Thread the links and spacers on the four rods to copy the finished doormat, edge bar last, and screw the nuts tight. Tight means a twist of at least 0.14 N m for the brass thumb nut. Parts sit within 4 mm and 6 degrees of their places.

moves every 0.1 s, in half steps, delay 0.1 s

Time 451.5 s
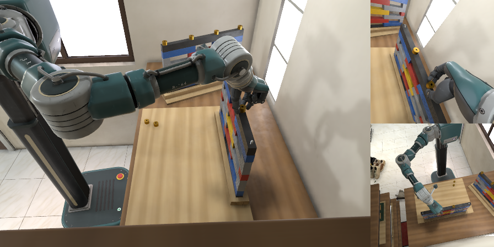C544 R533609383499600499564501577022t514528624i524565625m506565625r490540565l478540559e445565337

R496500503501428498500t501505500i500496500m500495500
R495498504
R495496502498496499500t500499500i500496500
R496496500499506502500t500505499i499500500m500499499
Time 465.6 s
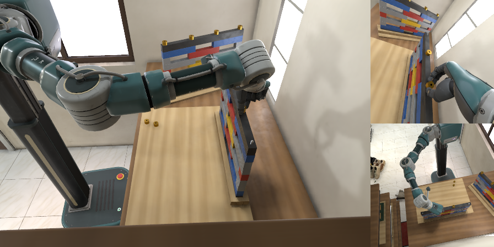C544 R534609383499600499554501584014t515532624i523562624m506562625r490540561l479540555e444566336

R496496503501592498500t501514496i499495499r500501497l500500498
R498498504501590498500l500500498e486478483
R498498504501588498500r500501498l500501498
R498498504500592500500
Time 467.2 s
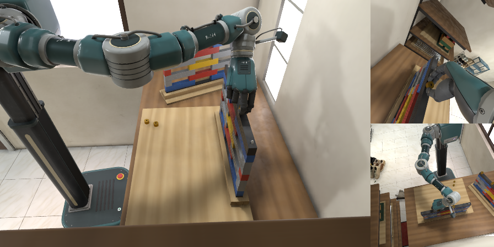C544 R534609384501600501488501401015t514532624i523562624m506563625r490543556l478542551e462562370

R496496500500432500500t500498500i500502500m500501500
R496498500502402501500
R495498502502396501500m500501500
R496500503500394500500i500498500
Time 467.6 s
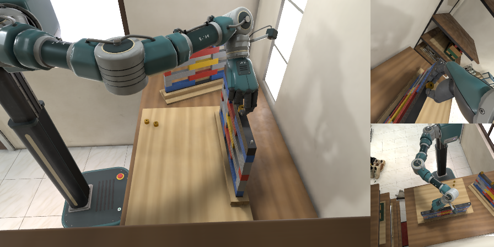C544 R534609384500600501535501406020t514529624i523564624m506564625r491542556l478542551e456562354

R496500503500394500500
R496500503500394500500
R496500503502394501500t500501500
R496498503502396501500
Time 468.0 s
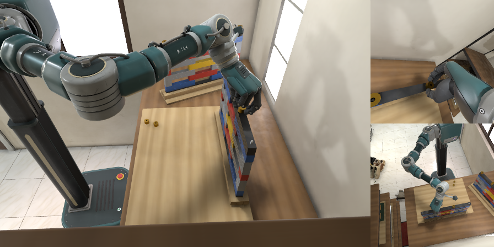C544 R533609384500600500590500456019t514529624i523563625m506565625r491542556l478542551e446563338

R497500501502398501500
R497498501502402501500e475490470
R497498501503406499500
R497496501503410499500
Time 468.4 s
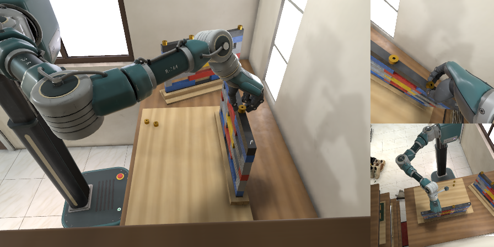C544 R533609384498600499597502525019t514530624i524563625m506565625r491542556l478542551e440563332

R499498502503412499500
R500498500502412501500
R499498502502408501500
R497500501500404500500
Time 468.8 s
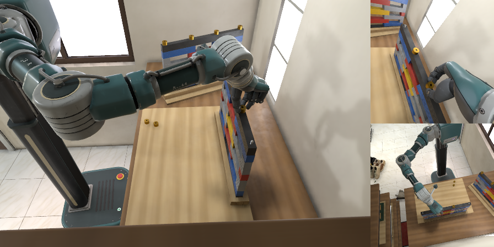C544 R533608383499600499564501577019t514530624i524563625m506565625r491542556l478542551e445566337

R496500503501428498500
R495498504501466498500
R495496502500492500500
hold
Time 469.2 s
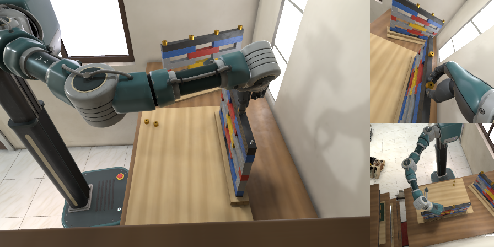C544 R534609384500600500528500596019t514529624i523563625m506565625r491542556l478542551e450567344

hold
R496500503501500498500
Rt501502500i500500501m500498500r499498510l501497509
R495500502501502498500i500501501m500499500
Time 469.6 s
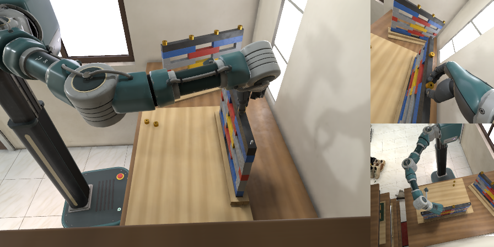C544 R533609383500600500527500596019t515530624i523563625m506565625r491541558l478541553e450567343

R496498503500504500500t501507498i500499499m500497499r499500506l501499505
R496498503500506500500r500501498l500501498
R496498503500512500500t501507498i500497499m500496499l501500497
R496498503500544500500r500500497l500500498e474494465
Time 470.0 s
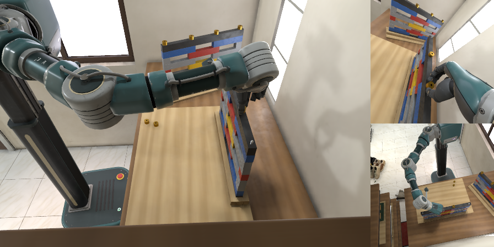C544 R533609383500600501532499595016t515532624i524562624m507564625r490541562l479540556e449568342

R496498503498576499500t501508498i499497500m499495498r500500497l500500498
R495498502499590497500t501510497i499497499l500500498
R495498504501588498500t501512497i499495499m500494498r500501497l501501498
R498498504501586498500t502513496i499494498r500501497l501501498
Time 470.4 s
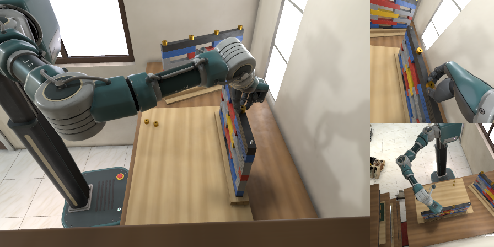C544 R533609383500600500578500562015t514533623i523562625m506563625r490541559l479540554e441565332

R498498504501586498500t502514496i499493498m500493497l500501498
R498498504500588500500t503514496m499492497r500501498
R498498504500594500500l500501499
R498498504498600499500r500501499l500501499
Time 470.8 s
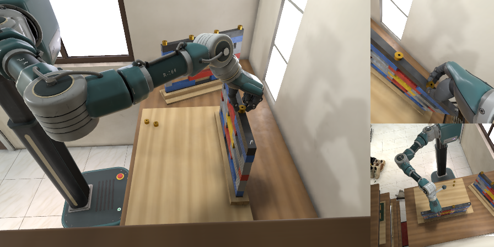C544 R533609384500600500600500505014t515534624i524562625m506563625r490542557l478541552e441563332

R498498504498604499500
R499498502498604499500
R499498502498604499500
R497498501498604499500e555492583
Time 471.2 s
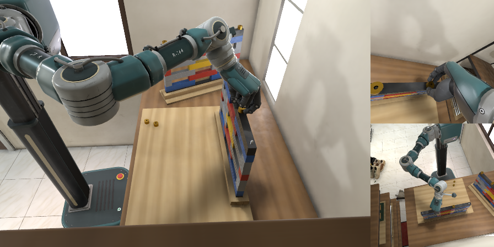C544 R533609384501600500578499437014t515533624i524562625m506563625r490542556l478542551e450563344

R497498501499604502500
R497498501499604502500
R497498501499602502500
R496498503498590499500t501510497i499495499m500495498e534502596
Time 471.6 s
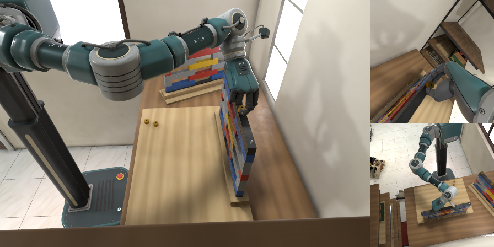C544 R534609384500600500515500401014t515533624i524562625m506562625r490542556l478542551e460563363

R495498502498556499500t500502500i500499500m500499500
R495496502498510499500t500499500i500501500m500501500
R496498500500456500500t500499500i500501500m500501500
R496498500500416500500t500498500i500502500m500502500
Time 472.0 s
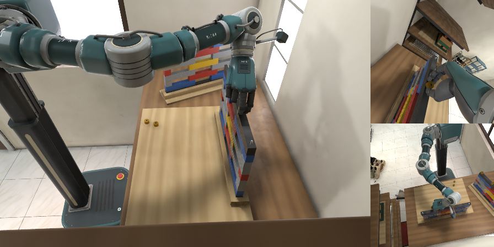C544 R534609384500600499503499400017t515531624i524564625m506564625r490542556l478542551e461562366

R495498502500398500500
R495500502499394502500m500501500e458494406
R496500503501394503500i500499500
R498498504502396501500t500499500i500499500r500500501l500500501
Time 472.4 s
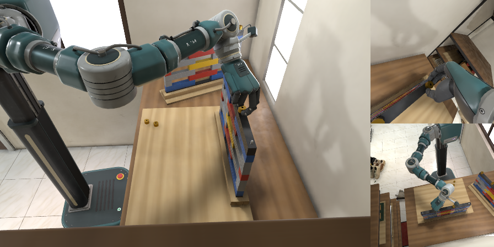C544 R533609384500600499569499428020t515530624i524564625m506565625r490542556l478542551e452561347

R496500503502396501500e448504424
R496498503503394499500
R496498503503396499500
R497498501503400499500
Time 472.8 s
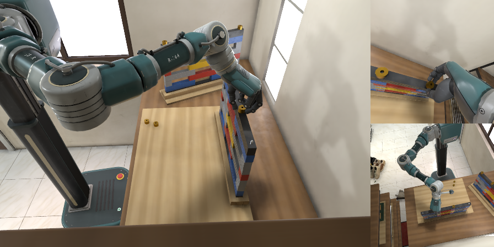C544 R533609384500600499600500493021t515529624i524564625m506565625r490542557l478542552e442563334

R497498501501406498500
R497498501501410498500
R499496502503412499500
R499496502503414499500
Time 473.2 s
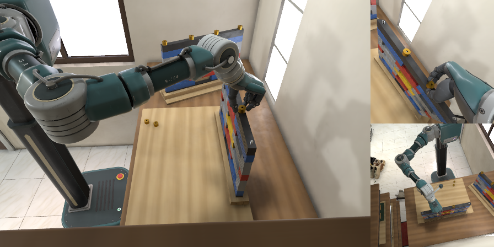C544 R533609384500600499584500555021t515529624i524564625m506565625r490542557l478542552e440565332

R499498502502410501500e532514538
R497500501500404500500i500501500r500498503l501498503
R498498504503414499500t500504500i500496500m501496500r500498509l501497508
R496500503501450498500t501504499i499498499m501498499l501498507
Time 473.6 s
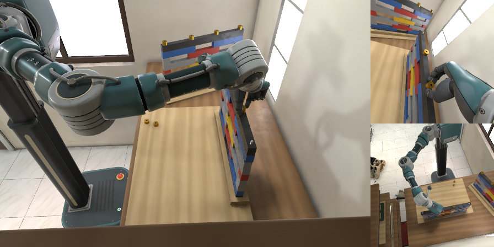C544 R533609384500600501535499594019t515530624i524563625m506564625r490540561l479540556e448567341

R496498503500486500500t501509498i499496499m500496499r500500503l500500502
R495496502498502499500t501515495i499495498m500495497r500500497l500500497
R496496503498520499500t501516495i499494498m500493497r500500497l501500497
R498498504498552499500i499493498r500500497l501500498e474490460
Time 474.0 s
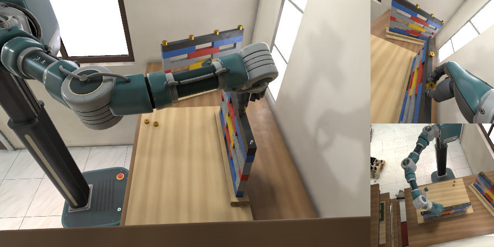C544 R533609383501600501534499594014t515533624i523560624m506563625r490540563l479539556e448568341

R496496503500582500500t501512497i499495499r500500497l501501498
R495496502500592500500t501509497i500497499m499495498l500500498
R496496503501590498500t501511497i499496499m499494498r500500497l500500498
R499498502499586497500t501513496i499494498m499492497l500500498
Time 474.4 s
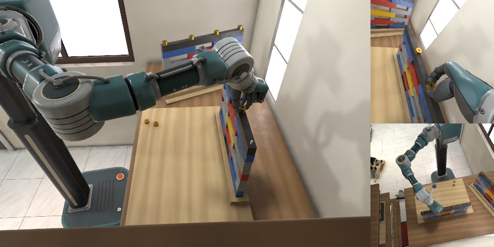C544 R533609384500600500581500559014t515533624i524560625m506563625r491540560l479540554e440564332

R498498504499588497500t502514496r499501497l500501498
R497498501500590500500l500501498
R497496501500596500500t501514496i499493498m500491497
R499498502500606500500r500501499l500501499
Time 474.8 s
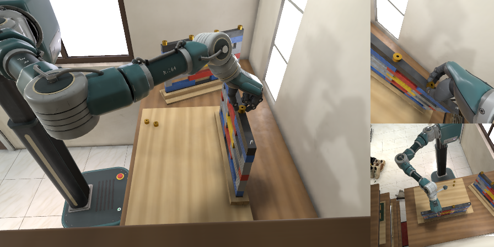C544 R533609384500600500600500500014t516533624i524560625m506563625r490541557l479541552e442562333

R499498502498616499500t500512496i499494498m500492497r500502499
R499498502498618499500t500514495
R499496502498618499500t500513496m500493497
R497496501498616499500t501514495m500492497e558500598
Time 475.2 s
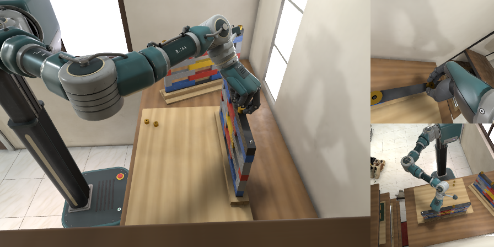C544 R533609384500600500568500426014t515532624i524559624m506563625r490543556l478542551e453562347

R497498501498616499500t501515495i499494498
R496496500497616501500t501513496i499495499m499493497
R495496502497588501500t501506499i499498500m499497499
R495498502498546499500t501500500i500501500m501500500
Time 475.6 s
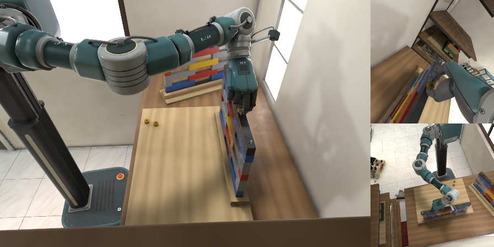C544 R534609384499600499498499400014t514533624i524560625m506564625r490543556l478542551e462563368

R495498502500514500500t500499500m501500500
Rt500498500i500501500m500501500
Rt500498500i500502500m499502500
hold
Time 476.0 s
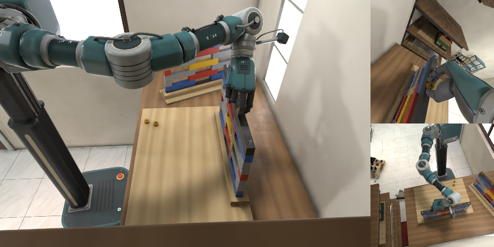C544 R533609384499600500491499400019t514530624i524562625m507565626r490543556l478542551e462563370

hold
Ri500501499m500499499
R497498501500496500500
R496498500501462498500e487494457
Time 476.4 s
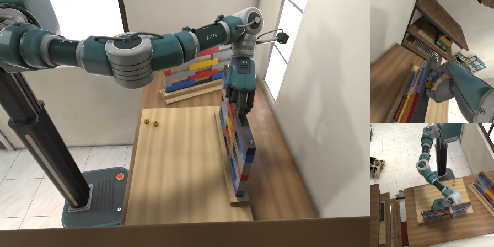C544 R534609384499600499492499400020t514529624i524564624m506565625r490543556l478542551e462563370

R494498499504424497500
R493498496504402500500
R494496499503398499500i500499500e458496406
R496498503502398501500r500500501l500500501
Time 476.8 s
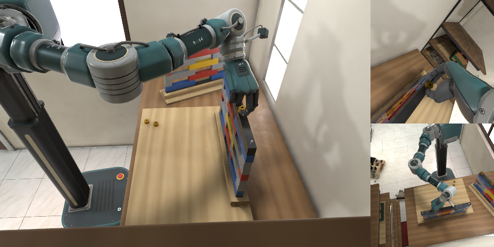C544 R533609383500600501551501414021t514529624i524564624m506565625r490543556l478542551e455562351

R498498504502396501500i500500501r500499501l500499501
R498500504502396501500e449502426
R496498503501396498500
R496496503503398499500i499498500
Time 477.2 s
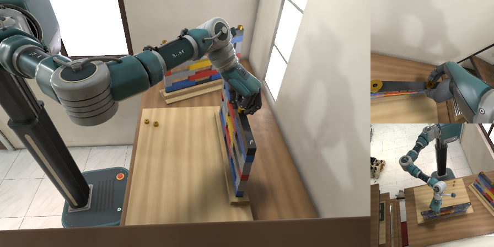C544 R533609384499600500596501471021t514529624i524565625m506565625r490542557l478541552e445562336

R497498501502398501500
R500498500503402499500
R500498500503406499500i500499499
R498498499503410499500e506508506
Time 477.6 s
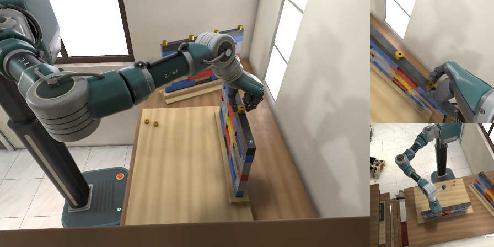C544 R533609383499600499592501540021t514529624i524564625m506565625r490542557l478541552e440565331

R497498501502412501500
R499496502502410501500
R498500504502402501500
R496500503502414501500t501504500i500501501m500501501r500499509l501498508
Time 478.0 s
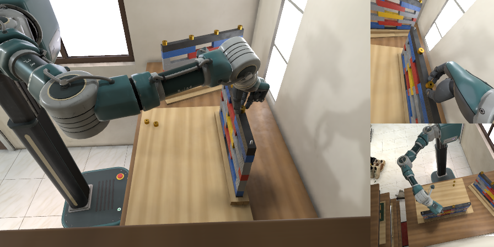C544 R533609383499600499549501587021t514529624i524564625m506565625r490542557l478541552e446567338

R496498503501452498500t501504499i499500500m500499500l501498507
Rt501510498i499497500m500496499r500500504l501500504
R496498500498502499500t501515495i499493498m500493497r500500497l501501498
R496498503500520500500t501516495i500493498m500493497r500500497
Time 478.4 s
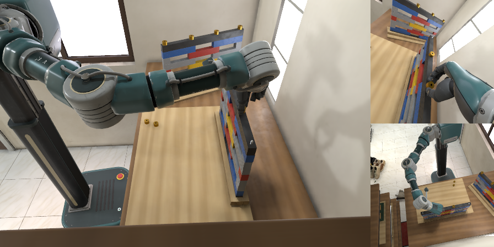C544 R533609383500600499530501596015t515534624i523563625m506564625r490541563l479539558e449567343

R496498503500556500500i499493498m499492497r500500497l500500498
R496498503498584499500r500500497l500500498e459486446
R495498502498594499500t502514495l500500498
R496498503501592498500r500501497l500501498
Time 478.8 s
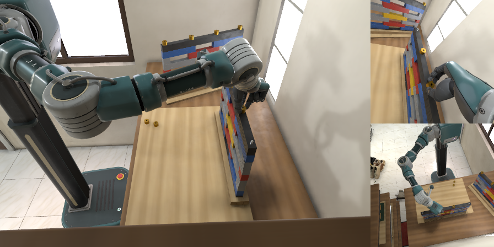C544 R533609383499600499572502570014t515534623i523563625m506564625r490540560l479540555e442565333

R499498502501590498500
R499498502500588500500t502513496m500492497r500501498l500501498
R497498501500590500500
R497498501498598499500i499493498r500501498l500501498
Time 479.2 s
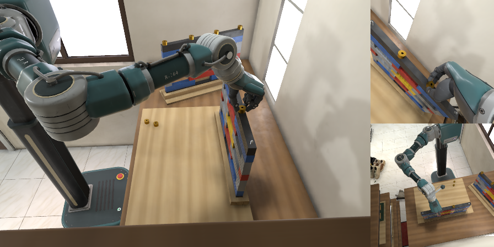C544 R533609384498600501599501514014t515534624i523563625m506563624r490542557l478541552e441563332

R497498501498608499500
R499498502498616499500
R500498500498618499500t500512496m500494498r499501499
R500498500498616499500t500509497i499495498m500496499e557498586
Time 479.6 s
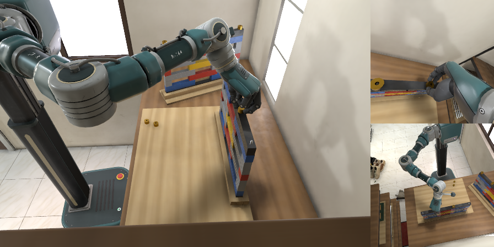C544 R533609384499600501579501439014t516534624i523562625m506563624r490543556l478542551e450563343

R498498499498616499500
R496496498498616499500i500497499
R496498500498612499500t502509498m500497499e547504610
R495498502498580499500t502504499i500499500m500499500
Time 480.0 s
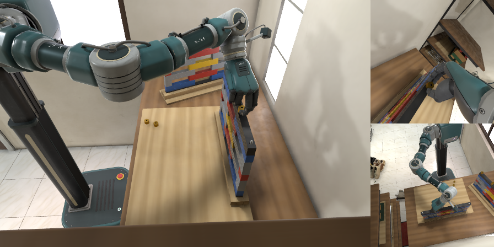C544 R534609384501600502510501401015t513532624i524562624m506562624r490543556l478542551e460563362

Rt501500500i499500500m500502500
R496498500499474502500t501499500i499501500m500502500
R496498500499424502500t502499500i499501500m500502500
R496498500502396501500t501499500
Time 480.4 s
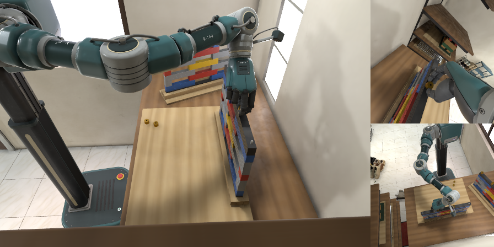C544 R533609383500600501519501402019t514530624i523563625m506564625r490543556l478542551e459563360

R495498502502388501500e454494401
R496498503502386501500
R497498505500386500500
R497500505500386500500e446504424
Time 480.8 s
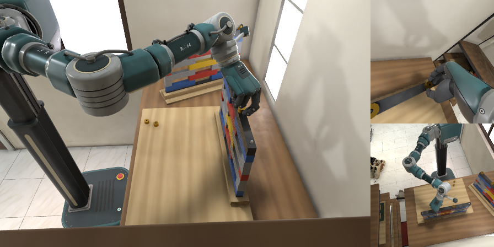C544 R533609383499600501583501444020t514529624i523564625m506565625r490543556l478542551e449562342

R495498504503386499500
R496496503503392499500i501499499
R496496503503400499500
R498498504503404499500
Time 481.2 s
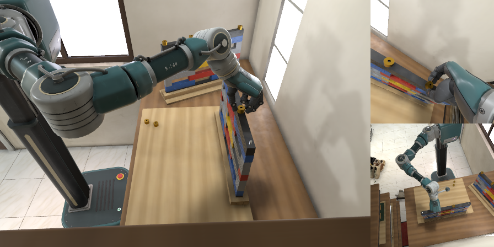C544 R533609383498600500599502516020t514530624i524564624m506565625r490543556l478542551e441564332

R498498504503408499500
R499498502503408499500i499499500
R497498501503406499500e525514530
R496498503503404499500
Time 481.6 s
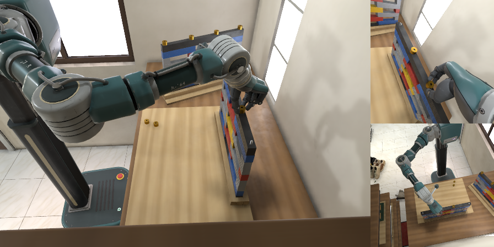C544 R533609383498600499568502573020t514530624i523565624m506565625r490543556l478542551e443567334

R496496503501426498500
R497500505501464498500i500498500
Rm500499500
R496496500500500500500t501499500i500501500m501500500r500498504l501498502
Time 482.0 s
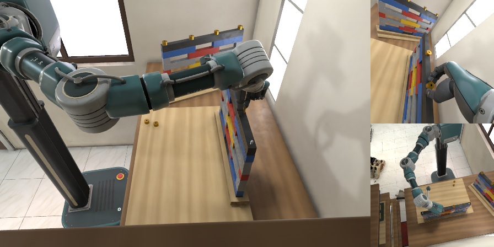C544 R533609383499600500541500591019t514530624i523563625m506565625r490543556l478542551e447568340

Rm500501500r500499503l501497503
Rt501498500i500502500l501498503
R499500502500494500500i500502501m500501500r500500502
R501502503501488498500t501500500i501503501r500499507l500500505
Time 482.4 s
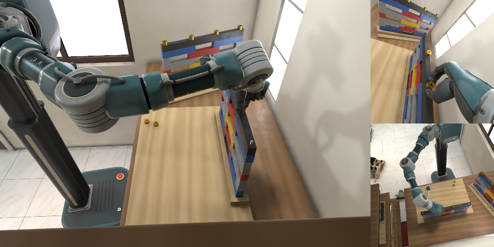C544 R533609383499600500540500592023t515528624i523565625m506566625r490542559l479539554e448568340

R501502503502488496500t500504500i501497500m500496500l500500505
R499500502501494498500i500495500
R497500501t500504500m500495500
Rt500499500i500496500m500496500
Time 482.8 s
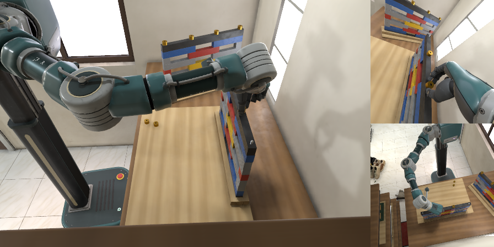C544 R534609383500600501535499594017t515531624i524563626m506562625r490541566l478539559e449568342

Ri500501500m500498500
Rt501512497i499494498m500496498r500500499l501500499
Rt502524492i498489496m500491496r500500497l501500497
Rt502522492m500491495
